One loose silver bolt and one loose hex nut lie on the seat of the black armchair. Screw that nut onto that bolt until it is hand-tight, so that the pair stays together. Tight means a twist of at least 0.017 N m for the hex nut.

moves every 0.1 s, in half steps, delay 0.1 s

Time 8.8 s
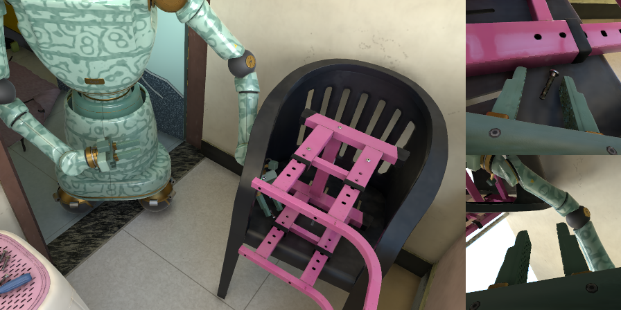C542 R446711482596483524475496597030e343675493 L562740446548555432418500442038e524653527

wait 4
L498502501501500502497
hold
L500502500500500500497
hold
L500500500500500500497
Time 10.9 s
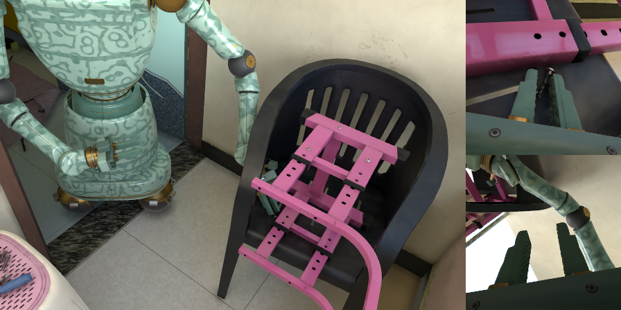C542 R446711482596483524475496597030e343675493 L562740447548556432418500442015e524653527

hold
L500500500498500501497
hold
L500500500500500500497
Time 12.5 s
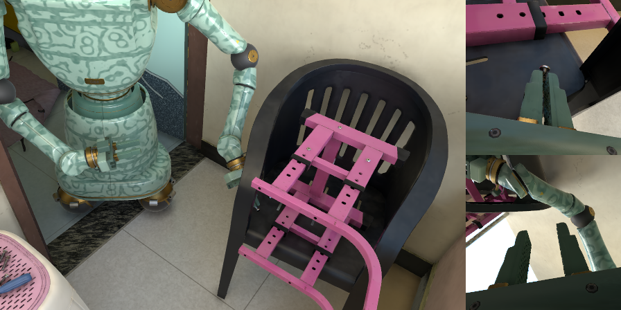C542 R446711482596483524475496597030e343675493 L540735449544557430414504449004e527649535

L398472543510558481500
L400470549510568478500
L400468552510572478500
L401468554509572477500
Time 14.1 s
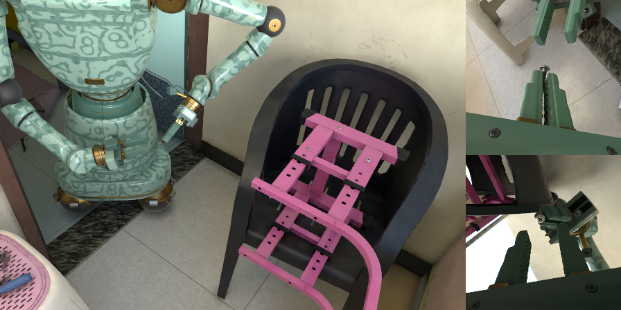C542 R454709484596483524475496597030e349675494 L466707487445566449485553584004e543619534

R518496506
L498500501500502500500
hold
R500500500
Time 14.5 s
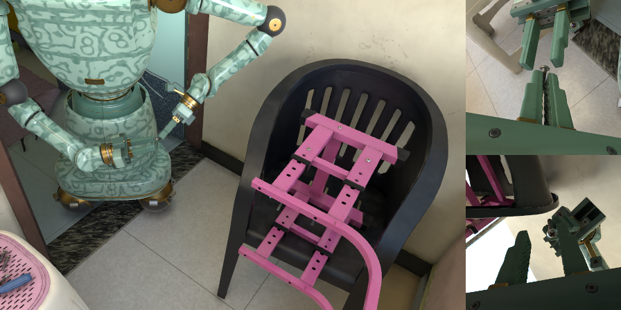C542 R457709485596483524475496597030e351675494 L464707488442565451489554584004e543619534

hold
R500498500500500500494
R500496503500502503500
R501496507499504506497
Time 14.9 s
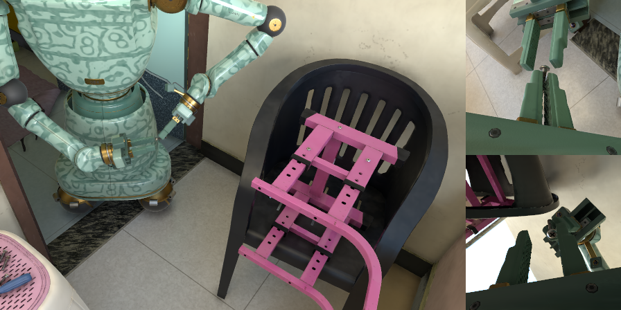C542 R457709485596483524475496597024e350675494 L464707488442565451489553584004e543619534

R502494512498506507500
R502492512498506507500
R505492509499504506500
R508496506
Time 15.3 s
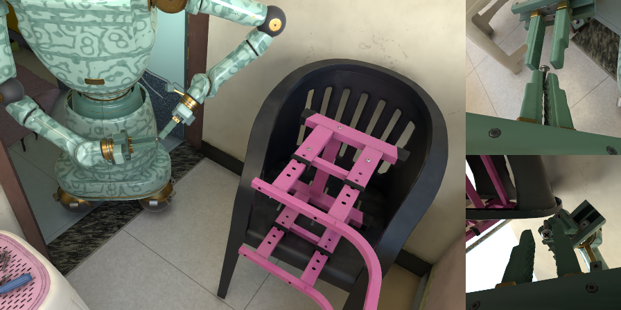C542 R458708487597488520479496598021e346676497 L465707488442565451490553584004e543619534

R508496504500502500500
R507498502
R503498500500500500500
R500500500500500500494
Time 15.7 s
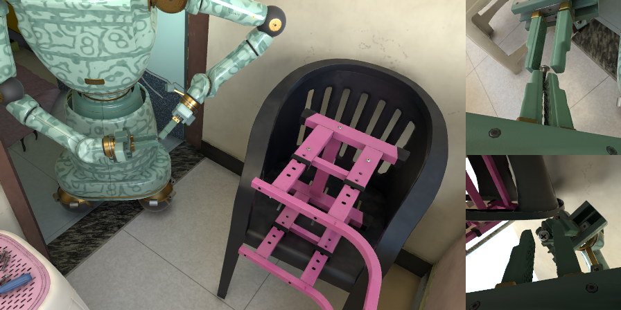C542 R459707488598489519480496598021e347676497 L464707488442565451490553584004e543619534

hold
R498500501500500500495
hold
R500500500500500500497
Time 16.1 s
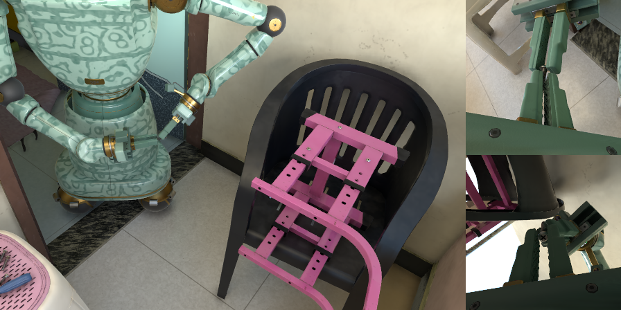C542 R459707488598489519480495598011e347676497 L465707488442565451489553584004e543619534

hold
R500498500500500500497
hold
R500498500500500500497
hold
hold
L500500500500500500522
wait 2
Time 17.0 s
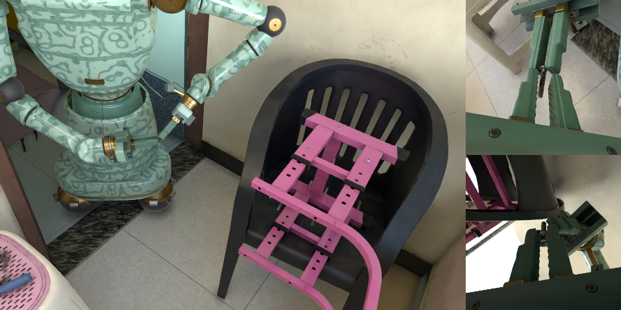C542 R459707488598489519480495598011e347676497 L465707488442565451489553584026e543619534

hold
R498500501 L501496502500500500497
R496500501 L505492506
R492502499 L514492504501494502500
R487500497 L527496498504482502500
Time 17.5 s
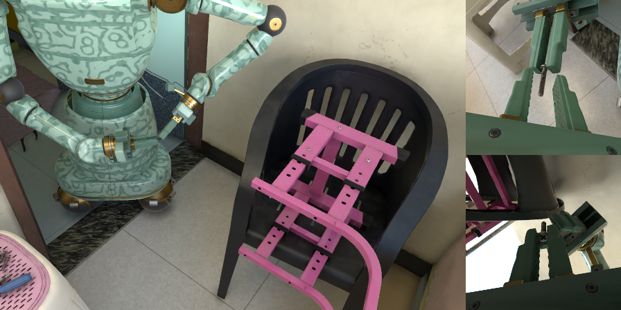C542 R459707488598489519480495598011e346676497 L465706489443565451489553584023e543617534

R482500497494502499500 L544508484505466503505
R475500495485506497500 L557520468507448505500
R468500493466512494500 L565534456509432508500
R464496491447518492500 L574544449511422509500
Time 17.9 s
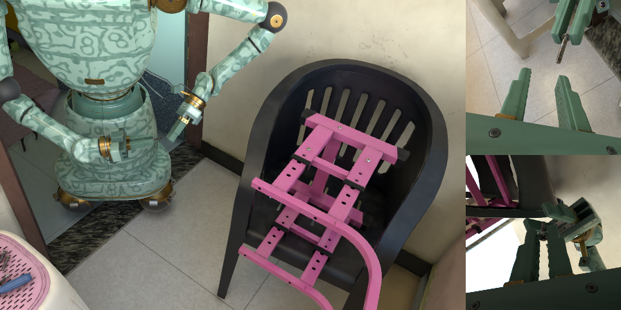C542 R454708487598489517483503599011e341676499 L475708484457566439463549579028e543618535

R459494488428524492500 L580546449509418514500
R454492486416530490500 L581544453506418513500
R453492487407532492500 L582542458503418513500
R453492487404532494500 L584540464502418514500e477552506
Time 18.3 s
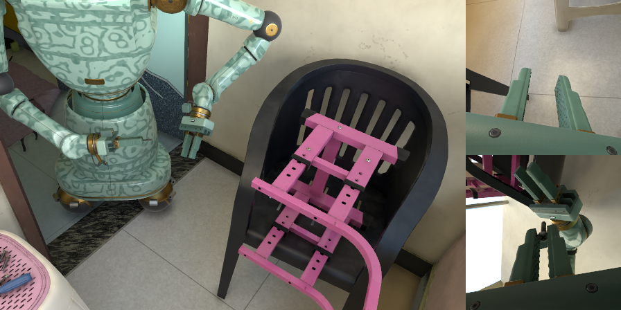C542 R445707484599489505502555583011e333676511 L492717474490566426421540546028e539628538

R453492487405532498500 L584536469497418515500
R453492487405532501500 L585534474494418515500
R451492488404532504500 L584532482493416514500
R451492488404532507500 L584530485490416513500
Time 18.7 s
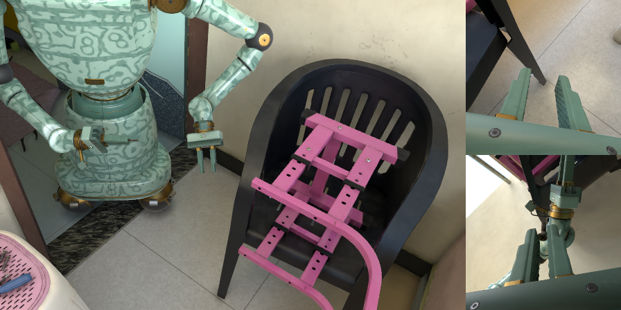C542 R435705481599488490514596526011e329675524 L510725468527565429405530492028e533639540

R451492488404532510500 L582528489489416512500
R450490490405532511500 L581526495486418512500
R450490490405532514500 L577522498484418508500
R450490490405532517500 L573520504482416507500
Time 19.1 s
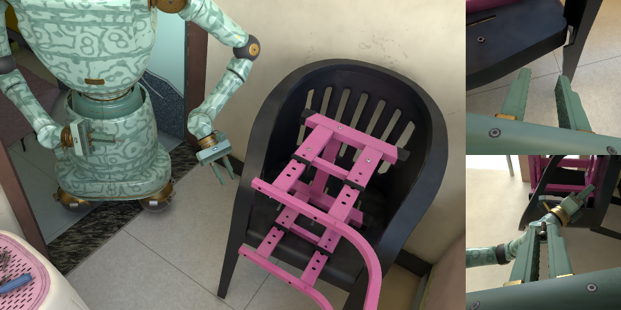C542 R424703479596485478504590456011e328672535 L527730466559562448425518436028e524651542

R451490491406534518500 L571518504481420505500e440558485
R450490493407534520500 L570516506481426503500e447550474
R452492493413532521500 L569514502486438502500
R458492493420528520500 L570514496490454501500
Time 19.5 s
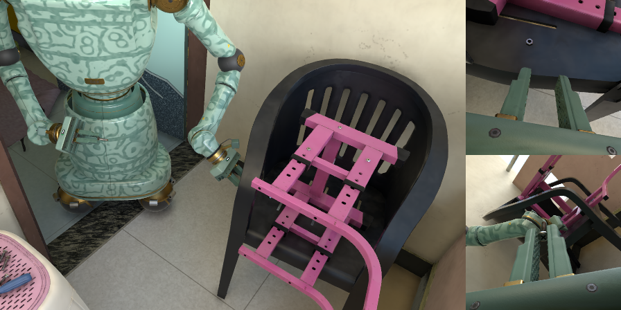C542 R413701477592480467478541411011e329669543 L542734468578559478470504405028e513662537

R468494496436524517500 L568512491493472501500
R477494498455516512500 L561510488497486500500
R487496500477510506500 L548506489
R494498499491504502500 L529504491500500500500
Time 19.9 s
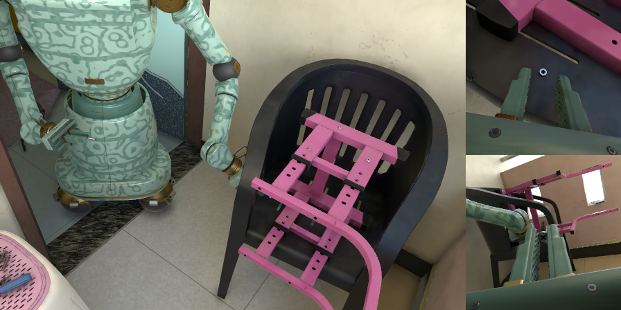C542 R407700476590475464462499407011e330668546 L556737466580559491488500401028e513663530

L515502496
hold
hold
hold
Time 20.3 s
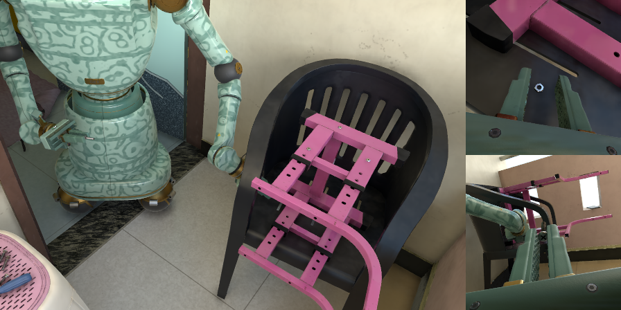C542 R407700476589475463461497408011e330668546 L559737466580559490488500401028e514662529

L500504500500504500497
L503512500500506500496
L504516502500506500500
L506518501500506500500
L503514500500506500500
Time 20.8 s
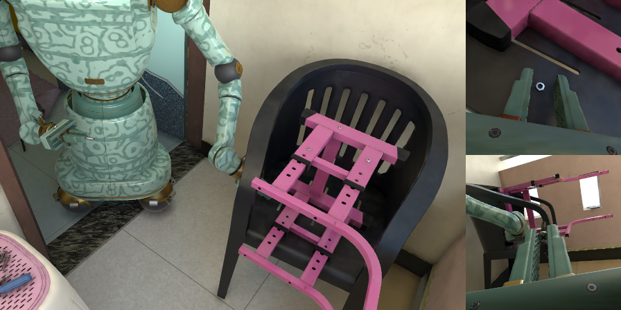C542 R407700476590475463461497408011e330668545 L560740466580559487484500401024e514662529

hold
L500502500
L500500500500500500497
hold
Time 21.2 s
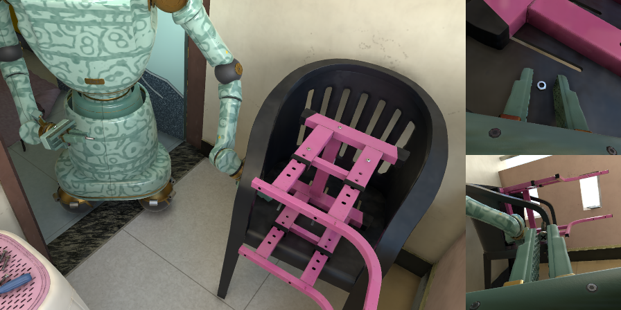C542 R407700476590475463461497408011e330668545 L560741466580559486482500402024e514662528

hold
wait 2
L500502500
hold
hold
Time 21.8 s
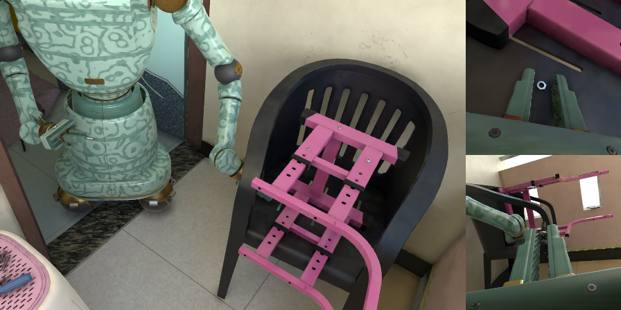C542 R407700476590475463461497408011e330668545 L560741466580558486482500402021e514662528

hold
L501500502
hold
L501498502
L500498500
L500498500500500500492
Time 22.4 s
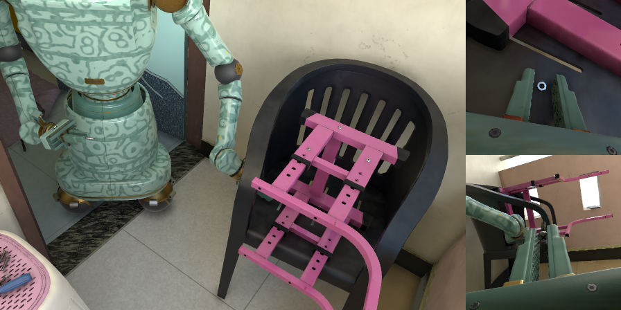C542 R407700476590475463461497408011e330668545 L560741466580559486482500402021e514662528

hold
L500500500500500500494
hold
L500500500500500500497
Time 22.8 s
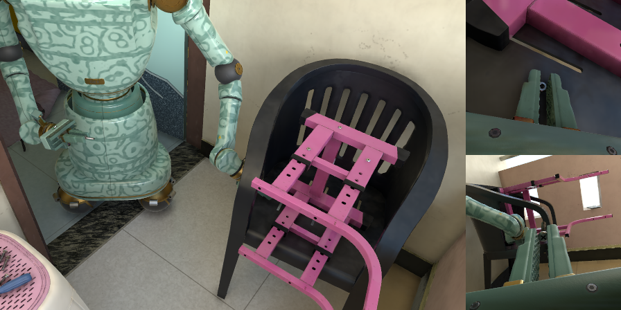C542 R407700476590475463461497408011e330668545 L560741466580558486482500402009e514662528

hold
L500500500498500501497
L500500500498500501497
L500500500500500500497
L500500500500500500497
L500500500500500500497
L498498501500500500497
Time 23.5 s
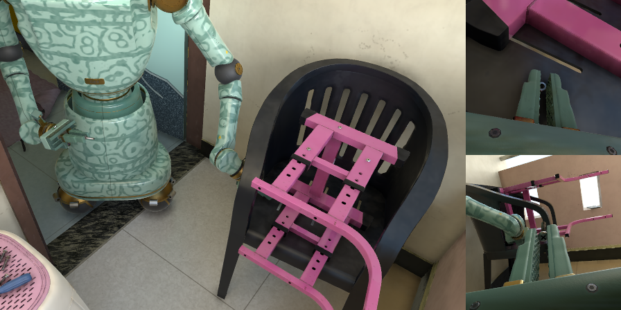C542 R407700476590475463461497408011e330668545 L560741466580559486482500402009e514662528

L497496503500500500497
L493490504500500500497
L477484506500500500497
L456480513500500500497
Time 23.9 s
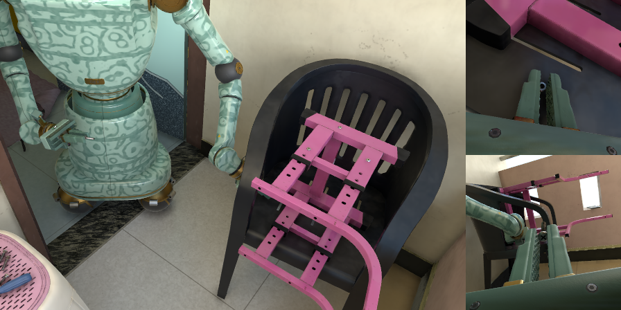C542 R407700476590475463461497408011e330668545 L558739466580559486482500402009e514662531

L430480519500500503497
L411480522499500506497
L395480517500504513497
L384480511501510523497
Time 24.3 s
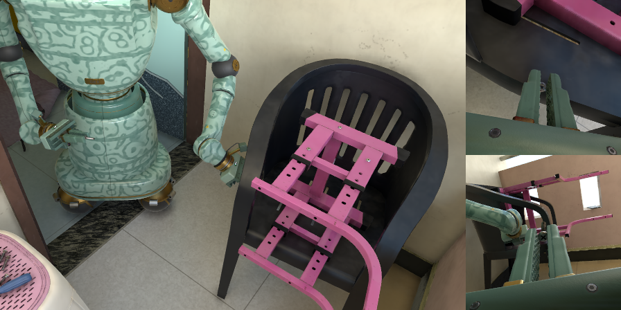C542 R407700476590475463461497408011e330668545 L540736470576563485481499402009e510663539

L381478501501516536497e500492531
L377476493503518544497e509488524
L372472490504520549497e508490516
L372468490504520549497
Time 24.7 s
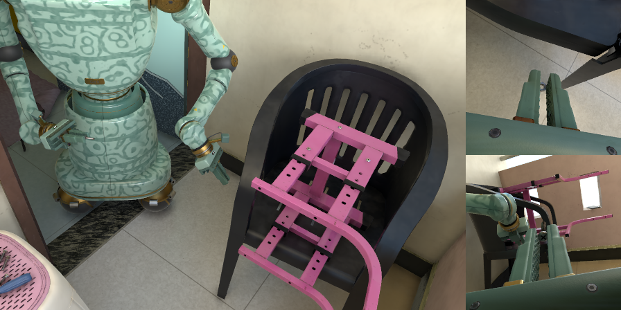C542 R407700476590475463461497408011e330668545 L514731469552582477470493405009e510662545

L376464492503520547497
L379462492503518544497
L380460493502518543497
L381458495502518540497
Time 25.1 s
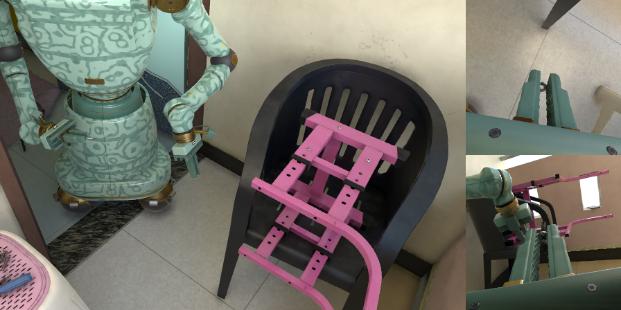C542 R407700476590475463461497408011e330668545 L488723467521594474461484410009e510662545

L382454496502518540497
L382450496503516541497
L381448498503516541497
L379444499502516540497
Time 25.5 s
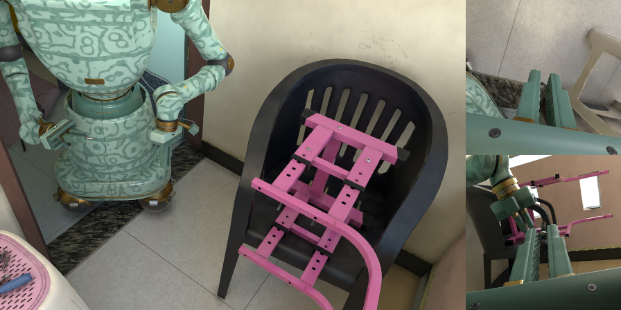C542 R407700476590475463461497408011e330668545 L464713466490596475457473414009e506665542

L381440501504518539497e468524472
L382438502504518539497e463524468
R506498498 L392440502504516536497e465522467
R515494493 L408448502503512531497e469518469
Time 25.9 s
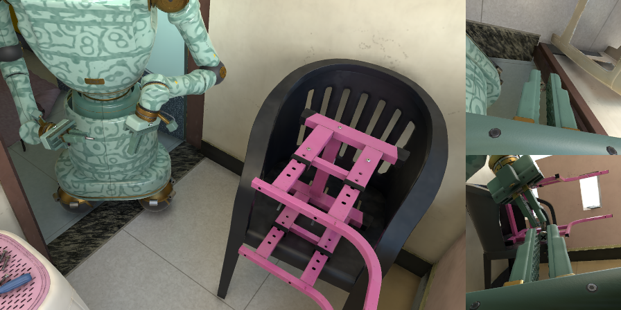C542 R407700476589475463461497408011e330668545 L439701466462590480455463419009e499670535

R527492488 L433462501502510522497e475514476
R533488486499500498500 L459474501502506514497
R528490490 L480486501
R519492492 L493496501500500503497
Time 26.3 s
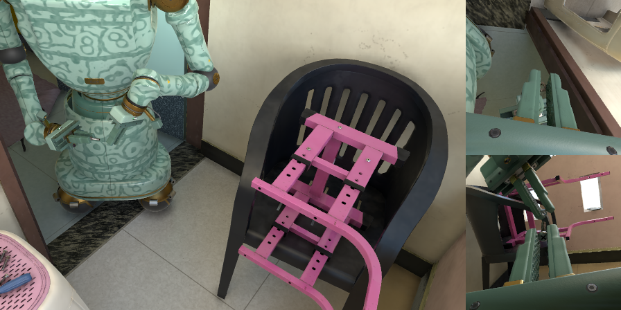C542 R413698474589474463461497408011e334670544 L429695466451586483456459420009e495672532

R510496497 L498500501500500500497
L500500500500500500497
L500498500500500500497
L500498500500500500497
L500500500500500500497
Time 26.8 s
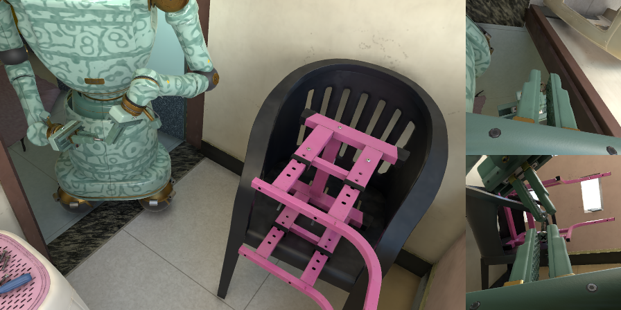C542 R414698473589474463461497408011e334670544 L429695466451586483456459420009e495672532

R503496497 L500500500500500500497
R508494494 L501500502500500500497
R509492492 L501498502500500500497
R509494495 L500500500500500500497
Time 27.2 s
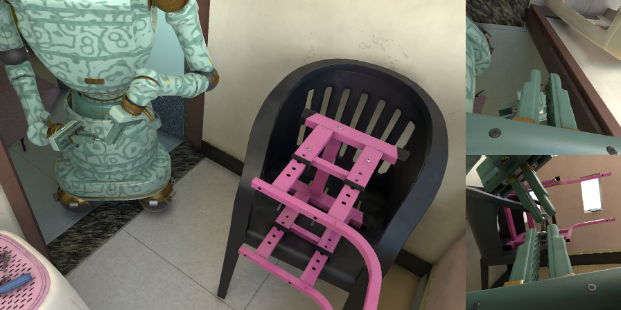C542 R415697472589474463461497408011e335670543 L429695466451586483456459420009e495672532

L500500500500500500497
L500500500500500500497
L500498500500500500497
R500500500500498500500 L498498501500500500497
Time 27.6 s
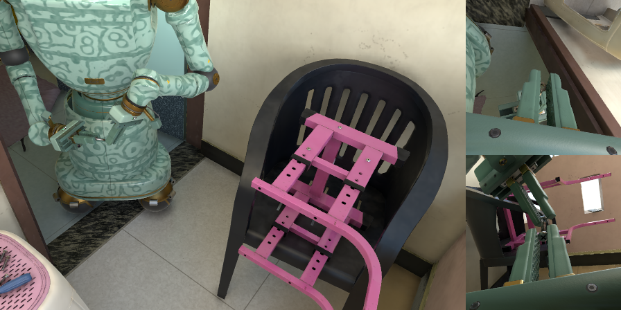C542 R416697472589474463461497408011e335670543 L429695466451586483456459420009e495672531

L498498501500500500497
L500500500500500500497
R500498500 L500500500498500501497
R504498499 L500500500498500501497
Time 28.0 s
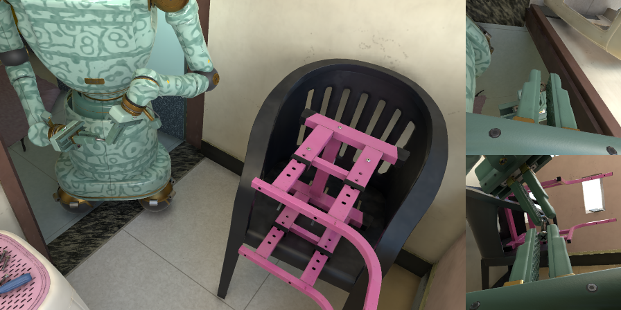C542 R416697472590474464462497408011e335670542 L429695466451585483456459420009e495672532

R507496496 L501498502500500500500
R510496497 L501500502502500499497
R510496497
R509496498 L500500500500500500497
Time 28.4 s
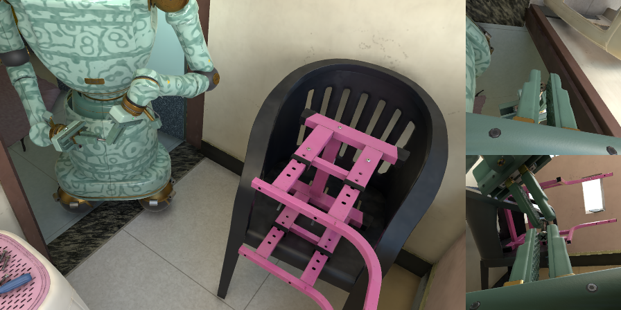C542 R418696471590474464462497408011e336671542 L429695466451586483456459420009e495672532

R507496499504500499500 L500498500498500501497
R503498500528492490500
R503498500555484478500
R500500500578476469500
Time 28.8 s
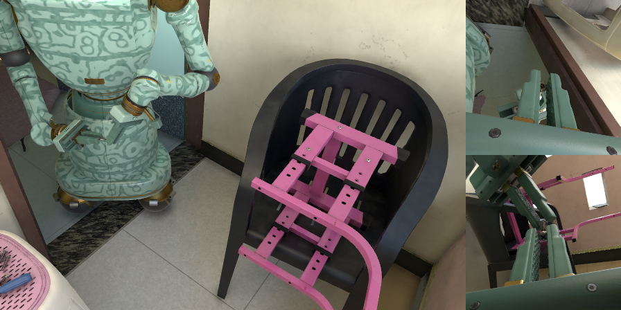C542 R419696471590475463467518407010e336671541 L430695466451585483456458420009e496672532

R501500502593472462500
R501498502599470459500
R503498500599470459500
R503498500599470459500
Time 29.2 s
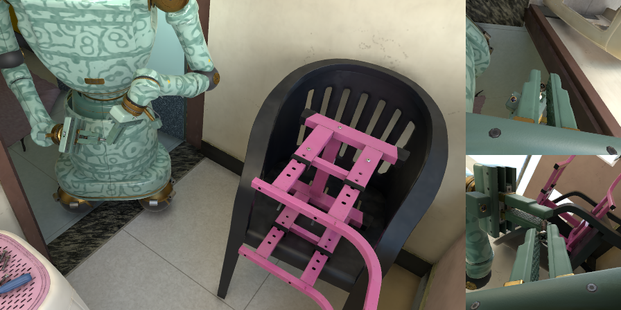C542 R419696471589474463498580440011e331671538 L430695466451585483456459420009e496672532

R501498502599470459500
R500498500597470461500 L497500500500500500497
R500498500599470459500 L497500500500500500497
R501498502599470459500 L498500501500500500497
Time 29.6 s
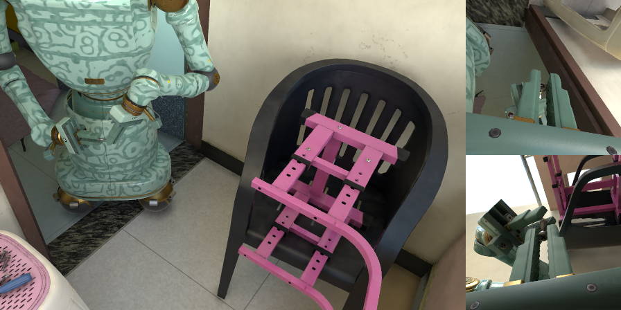C542 R419696470589474463531595510011e326671534 L429695466451585483456459420009e496672532

R501498502599470459500 L498500501500500500497
R503498500599470459500 L498500501500500500497
R502498499597470461500
R501498502597470461500 L498500501500500500497
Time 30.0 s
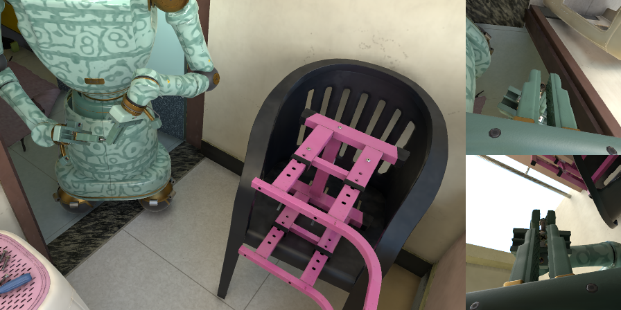C542 R419696471590475463545550574011e321671528 L429695466451586483456459420009e496672532

R500498500599470459500 L498500501500500500497
R502498499599472459500 L498500501500500500497
R502498499597472461500 L497500500500500500497
R503498500597470461500 L498500501
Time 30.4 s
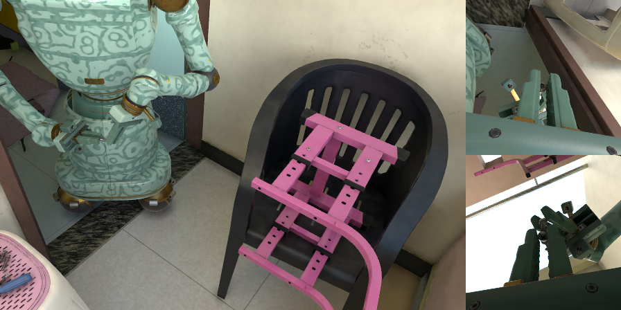C542 R419696471589475463531475592011e317671521 L429695466452586483456459420009e496672531

R501498502599470459500 L498500501501500502497
R503498500599470459500 L498500501501500502497
R502498499599470459500 L497500500498500501497
R503498500596470459500 L497500500498500501497
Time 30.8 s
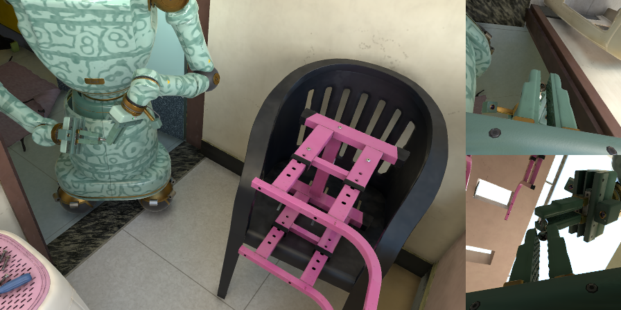C542 R419696470590475463497415552011e314670512 L429695466451586483456459420009e496672532

R501498502597472461500 L498500501500500500497
R503498500599472459500 L498500501500500500497
R503498500599470459500
R503498500596470459500 L498500501500500500497
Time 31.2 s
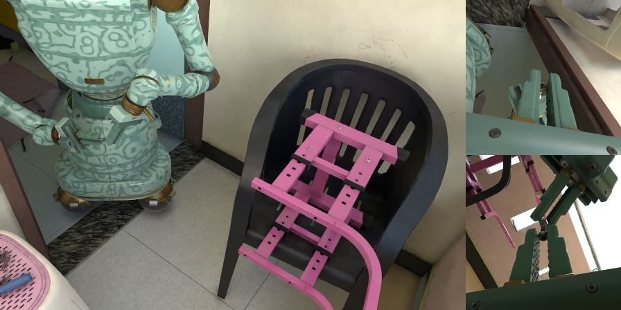C542 R419696470590475463466408480011e312668504 L429695466451586483456459420009e496672532

R503498500596470459500 L498498501500500500497
R501498502599472459500
R501498502599472459500 L497500500501500502497
R501498502599470459500 L498500501501500502497
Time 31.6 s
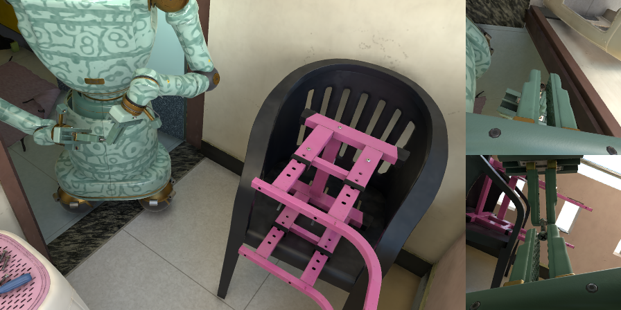C542 R419696471589475463455459421011e312667496 L429695466451586483456459420009e496672531

R503498500594470460500 L500498500498500501497
R502498499586474465500 L500498500498500501497
R500500500569480471500 L498500501500500500497
R498500501541488484500 L498500501500500500497
